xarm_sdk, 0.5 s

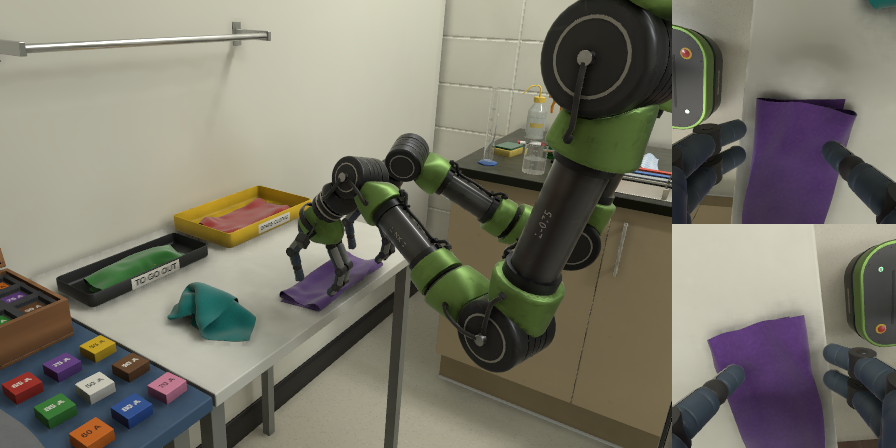R 547 -78 50, 6 0 -100, -99 10 -6, 62, tips 0 -40 146, 12 39 147, -12 39 147. L 548 105 50, 6 0 -100, 100 8 6, 59, tips 0 39 145, 12 -38 147, -12 -38 147. Base. Camera -14 890 549, 51 -77 -37, -83 -56 2
right.set_servo_cartesian([547.0, -78.4, 50.1, -176.6, 0.4, -95.5])
right.set_gripper_position(416)
right.move_thumb(0.0, -40.0, 145.6)
right.move_index(11.5, 38.9, 146.8)
right.move_middle(-11.5, 38.7, 146.8)
left.set_servo_cartesian([548.1, 104.6, 49.6, 176.4, 0.3, 94.4])
left.set_gripper_position(401)
left.move_thumb(0.0, 38.9, 145.3)
left.move_index(11.5, -37.6, 146.6)
left.move_middle(-11.5, -37.6, 146.7)
base.move(0.0, 0.0, 0.0)

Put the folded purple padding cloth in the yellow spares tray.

right.set_servo_cartesian([517.1, -76.4, 34.0, -164.8, 1.3, -95.3])
right.set_gripper_position(528)
right.move_thumb(0.0, -48.5, 145.6)
right.move_index(11.5, 47.1, 146.8)
right.move_middle(-11.5, 47.4, 146.8)
left.set_servo_cartesian([515.6, 102.7, 35.5, 164.6, 1.2, 94.3])
left.set_gripper_position(482)
left.move_thumb(0.0, 45.0, 145.4)
left.move_index(11.5, -43.7, 146.6)
left.move_middle(-11.5, -43.6, 146.7)
